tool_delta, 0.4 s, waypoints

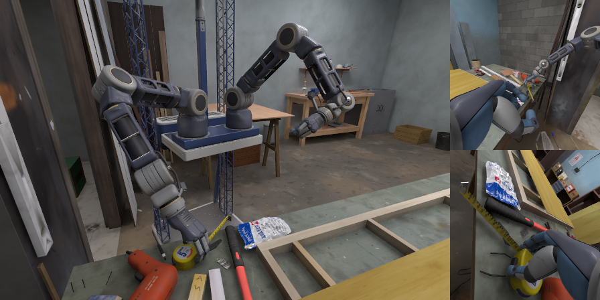R -79 432 427, 0 100 0, 86 0 -51, 32, tips 14 15 105, 18 59 105, 4 60 105, -10 61 102. L 231 204 725, -78 58 22, 31 7 95, 11, tips 14 -23 91, 14 -56 92, 6 -37 62, -8 -34 55. Camera 452, 0 34 94, 100 0 0

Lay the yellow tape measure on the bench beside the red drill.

R500500500500500500488t500499500i500501500m500501500r500501500 L500500500500500500527t499518509i498476512m500500500r500500500
